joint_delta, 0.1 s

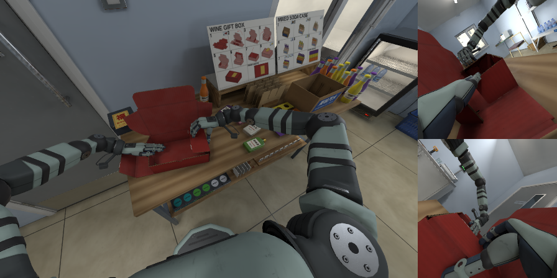R joints 93 48 65 88 -6 -47 -100, 515 -73 897, 2 64 -77, 2 77 64, 57, tips 39 -23 95, 18 46 105, 5 46 105, -11 46 102. L joints 101 39 43 75 -3 -60 -94, 503 148 813, -25 -34 -91, -9 94 -32, 23, tips 39 -89 62, 22 -120 82, 4 -129 86, -15 -121 83. Torso joints 640. Base. Camera 126 -22 1367, 59 -17 -79, -28 -96 0

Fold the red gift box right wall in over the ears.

R553472459512555536491501t491498499i500500500m498499501r500501500 L491496498495502498500502t502501502i500500500m500500500r500496492 B500500500
